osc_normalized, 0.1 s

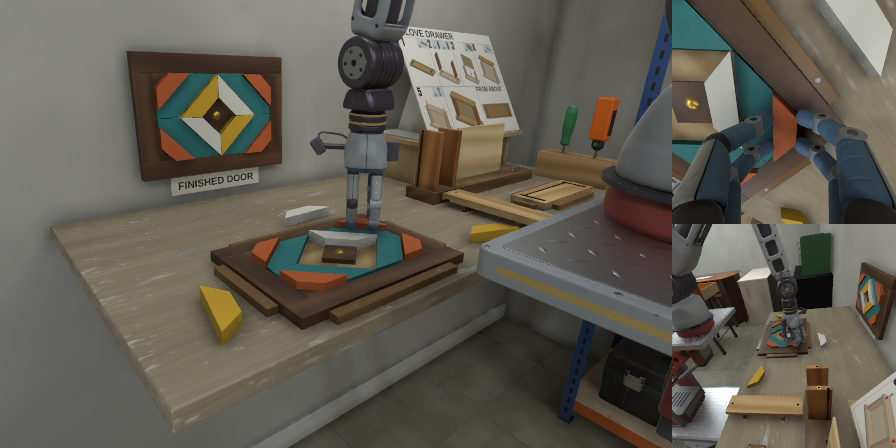R 676 20 34, 1 -1 -100, 74 -67 1, 23, tips 18 -18 147, 18 22 147, -18 20 147, -18 -20 146. Camera 158 526 287, 71 -62 -34, -64 -76 4

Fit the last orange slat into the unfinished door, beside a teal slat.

[0.000, 0.000, 0.000, 0.000, 0.000, 0.000, 0.58, 0.000, -0.007, 0.003, 0.000, 0.008, 0.002, 0.000, 0.007, 0.003, 0.000, -0.007, 0.003]
